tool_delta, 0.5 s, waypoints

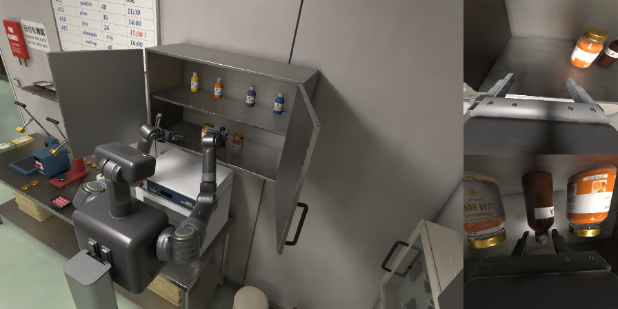R 16 625 1319, 28 12 95, -96 0 28, 46. L -258 676 1302, 41 42 81, 89 0 -45, 110. Camera 2194, 5 51 86, 99 -10 0

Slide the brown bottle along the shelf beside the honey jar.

R509491420500500500500 L500500499
